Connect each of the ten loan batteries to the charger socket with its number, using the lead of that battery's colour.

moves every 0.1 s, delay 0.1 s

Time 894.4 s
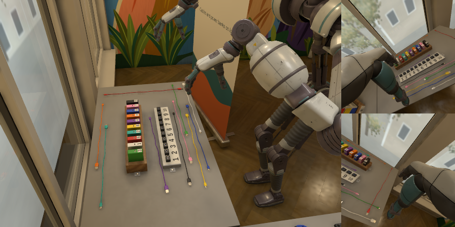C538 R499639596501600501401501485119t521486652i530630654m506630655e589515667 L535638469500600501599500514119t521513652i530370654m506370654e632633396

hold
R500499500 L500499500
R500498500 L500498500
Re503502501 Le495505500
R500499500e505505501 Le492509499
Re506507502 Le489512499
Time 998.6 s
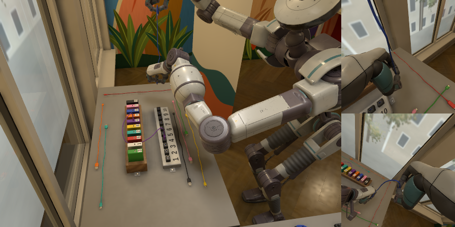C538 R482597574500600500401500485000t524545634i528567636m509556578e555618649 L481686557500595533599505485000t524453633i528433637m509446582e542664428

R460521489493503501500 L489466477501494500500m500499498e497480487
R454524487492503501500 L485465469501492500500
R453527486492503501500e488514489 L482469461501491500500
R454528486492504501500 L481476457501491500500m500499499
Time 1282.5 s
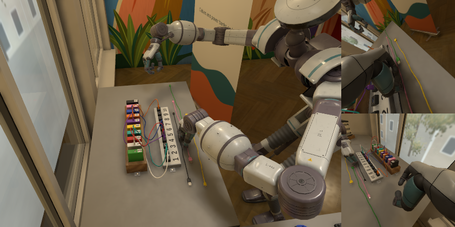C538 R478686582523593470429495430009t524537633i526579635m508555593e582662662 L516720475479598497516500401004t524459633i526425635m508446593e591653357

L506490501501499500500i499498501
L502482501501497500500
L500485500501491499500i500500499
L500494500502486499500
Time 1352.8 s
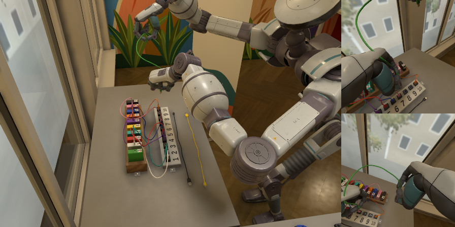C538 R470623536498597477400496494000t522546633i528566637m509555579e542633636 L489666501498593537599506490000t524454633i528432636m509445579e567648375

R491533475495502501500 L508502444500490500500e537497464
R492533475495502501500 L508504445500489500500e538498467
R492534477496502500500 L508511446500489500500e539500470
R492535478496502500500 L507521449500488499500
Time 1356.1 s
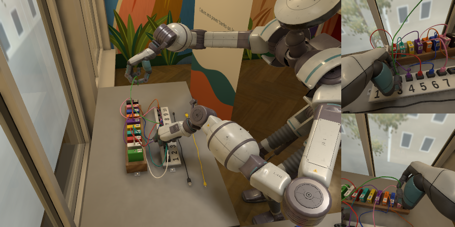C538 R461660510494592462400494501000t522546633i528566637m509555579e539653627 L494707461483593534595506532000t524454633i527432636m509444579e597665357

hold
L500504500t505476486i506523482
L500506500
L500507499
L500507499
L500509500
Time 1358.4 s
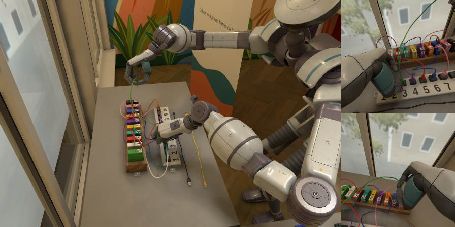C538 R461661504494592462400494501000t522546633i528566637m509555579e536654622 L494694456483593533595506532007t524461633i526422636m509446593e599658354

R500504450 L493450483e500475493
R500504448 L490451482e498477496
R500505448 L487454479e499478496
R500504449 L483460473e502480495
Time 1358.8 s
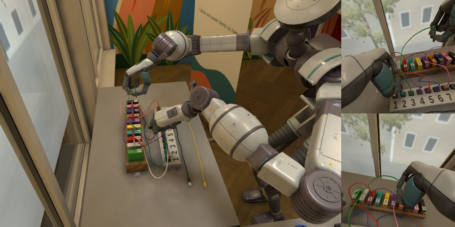C538 R461663483495593462400495501000t522546633i528566637m509555579e527655604 L490673448483593533595506532006t524461633i526423636m509446593e599648351

R501504448 L479466466
R501506448e487501457 L475474461
R501510449e489500457 L473479458
R501517453e493506461 L473485457
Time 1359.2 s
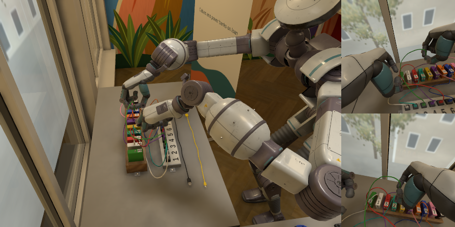C538 R462665461495593463400495501000t522546633i528566637m509555579e522655585 L480661432484593533595505532006t524461633i526423636m509446593e600642349

R501525457e496511464 L472487457
R501532466e500515472 L472488456
R501535475e502516480 L472488456
R501531484499500500500e503515489 L472488456
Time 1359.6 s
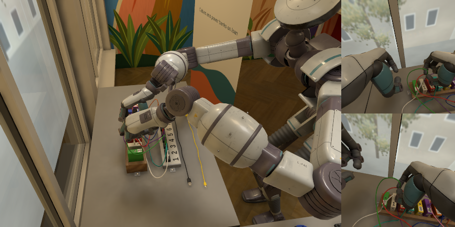C538 R462678445495593463400495501000t522546633i528566637m509555579e521660573 L468656413484593534595505531006t524461633i526423636m509446593e600640349

R501525491 L472488457
R501513497 L472487457
R500505500 L472489458
L473489458
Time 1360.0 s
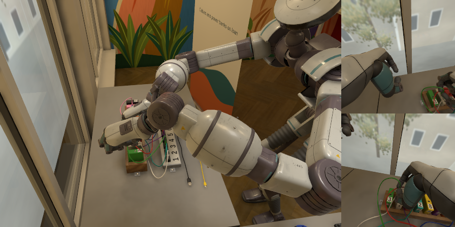C538 R463684443495592462400495501000t522546633i528566637m509555579e522664571 L457651395484593534595505531006t524461633i526423636m509446593e596638351

L475489461e486491507
R500500500 L479491468
L484493476
L492497487
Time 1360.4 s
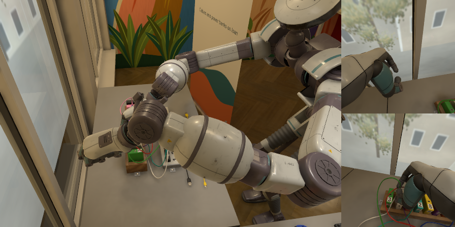C538 R463685443495592462400495501000t522546633i528566637m509555579e522664571 L448647380484593534595505531006t524461633i526423636m509446593e590635354

hold
L500500500
hold
hold
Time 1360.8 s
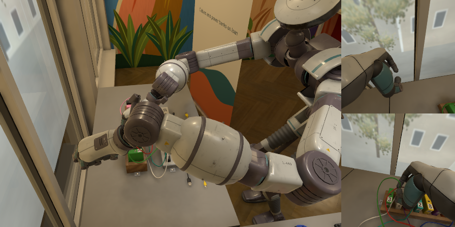C538 R463684443495592462400495501000t522546633i528566637m509555579e522664571 L447646379483593533595506532006t524461633i526423636m509446593e589635355

hold
R500501497
R499501492
R499502486
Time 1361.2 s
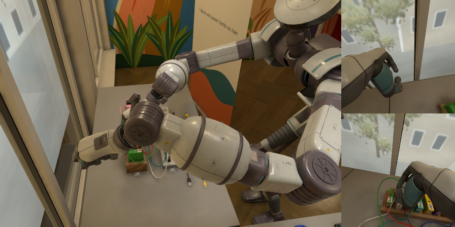C538 R462685442495592462400495501000t522546633i528566637m509555579e522664570 L447646379483593533595506532006t524461633i526423636m509446593e589635355

R499503482
R499506484
R499509489
R499511495
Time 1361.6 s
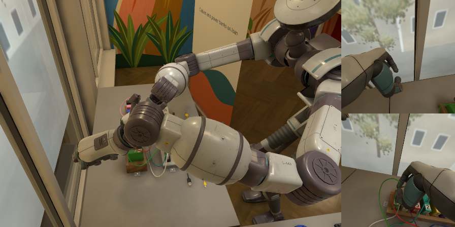C538 R462687435495592462400495501000t522546633i528566637m509555579e522665564 L447646379483593533595506532006t524461633i526423636m509446593e589635355

R500511498
R500510500
R500508500
R500506500
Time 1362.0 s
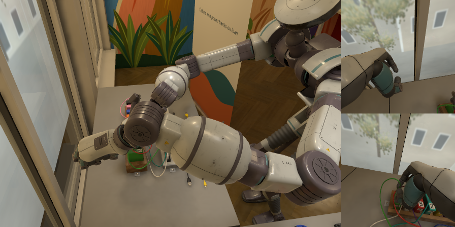C538 R462691435495592462400495501000t522546633i528566637m509555579e523668564 L447646379483593533595506532006t524461633i526423636m509446593e589635355

R500504500
hold
hold
hold
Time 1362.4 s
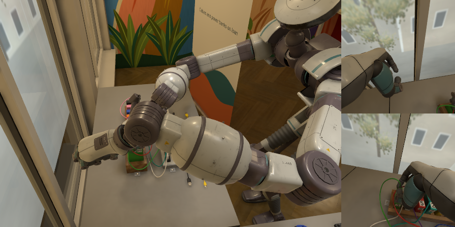C538 R462692435495592462400495501000t522546633i528566637m509555579e523668564 L447646379483593533595506532006t524461633i526423636m509446593e589635355

hold
R500501500
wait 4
R500501500
hold
R500502500
hold
hold
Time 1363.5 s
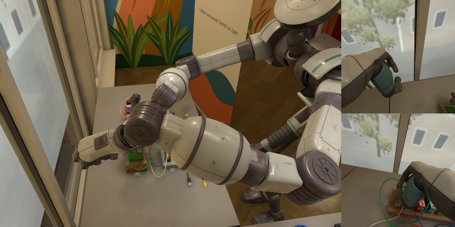C538 R462693435495592462400495501000t522546633i528566637m509555579e523668564 L447646379483593533595506532006t524461633i526423636m509446593e589635355

hold
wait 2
R499501500
hold
R500502500
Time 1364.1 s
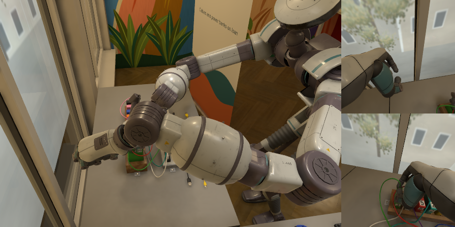C538 R462693435495592462400495501000t522546633i528566637m509555579e523668564 L447646379483593533595506532006t524461633i526423636m509446593e589635355

hold
hold
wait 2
R499500500
R500499500
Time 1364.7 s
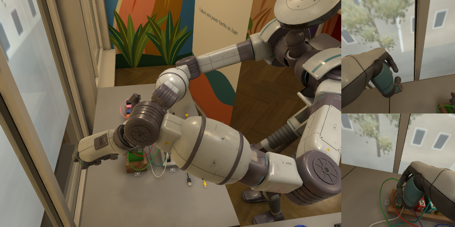C538 R462693435495592462400495501000t522546633i528566637m509555579e523669564 L447646379483593533595506532006t524461633i526423636m509446593e589635355

R502499503
R504500506
R505501508
R505500507
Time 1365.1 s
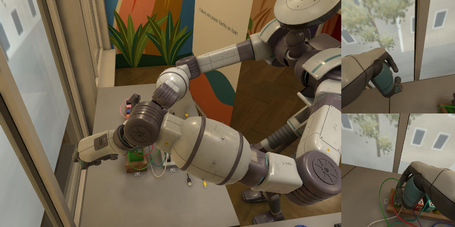C538 R463693437495592462400495501000t522546633i528566637m509555579e524669566 L447646379483593533595506532006t524461633i526423636m509446593e589635355

R503500503
R499500498
R497501496
R496500495
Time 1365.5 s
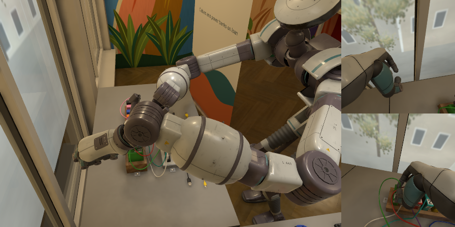C538 R463693437495592462400495501000t522546633i528566637m509555579e524669566 L447646379483593533595506532006t524461633i526423636m509446593e589635355

hold
hold
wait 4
R501500500
hold
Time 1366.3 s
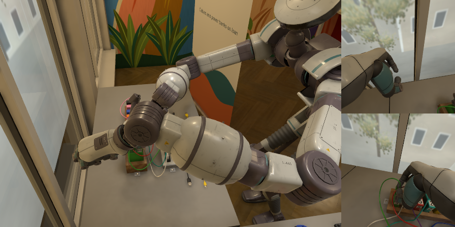C538 R463693436495592462400495501000t522546633i528566637m509555579e524669565 L447646379483593533595506532006t524461633i526423636m509446593e589635355

hold
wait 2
R500502500
R500503500
R500504500
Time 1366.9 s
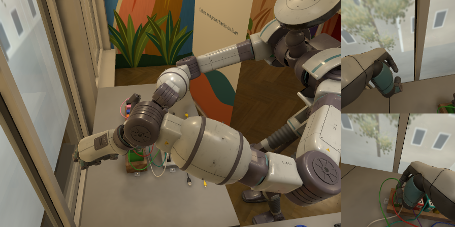C538 R463693436495592462400495501000t522546633i528566637m509555579e524670565 L447646379483593533595506532006t524461633i526423636m509446593e589635355

R499504500
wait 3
R500505500
R500506500
hold
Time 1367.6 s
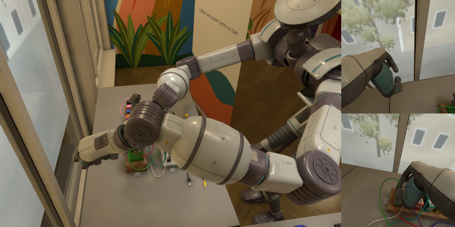C538 R463693436494592462400494501000t522546633i528566636m509555579e524670565 L447646379483593533595506532006t524461633i526423636m509446593e589635355

R499507500
hold
hold
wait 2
R499500500
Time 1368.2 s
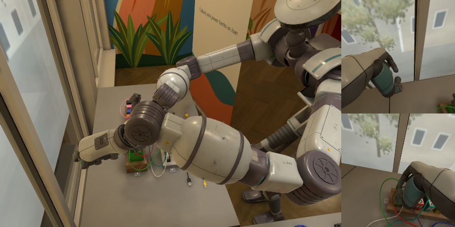C538 R463693436494592462400494501000t522546633i528566636m509555579e524670565 L447646379483593533595506532006t524461633i526423636m509446593e589635355

R499498500
R499499500500501500500
R500499501
hold
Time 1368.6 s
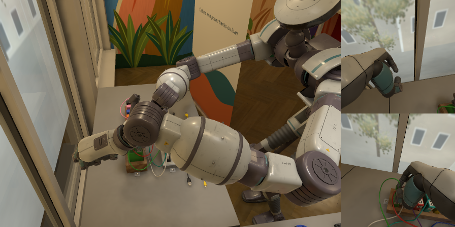C538 R463693437494593463400495502000t522546633i528566637m509555579e524670565 L447646379483593533595506532006t524461633i526423636m509446593e589635355

hold
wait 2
R500502500
R500505500
R500507500
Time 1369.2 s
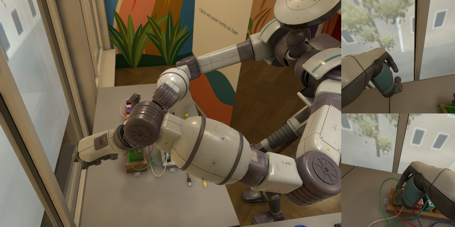C538 R463693437494592462400495502000t522546633i528566637m509555579e524670565 L447646379483593533595506532006t524461633i526423636m509446593e589635355

R499508500
hold
R499507500
hold
hold
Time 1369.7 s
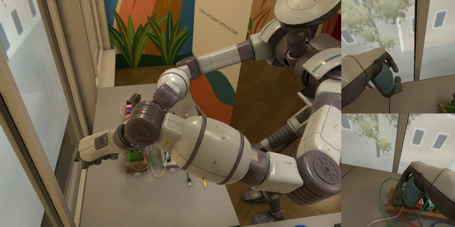C538 R463693436494592462400494502000t522546633i528566636m509555579e524670565 L447646379483593533595506532006t524461633i526423636m509446593e589635355

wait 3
R499499500
R499498500
R499498501
hold
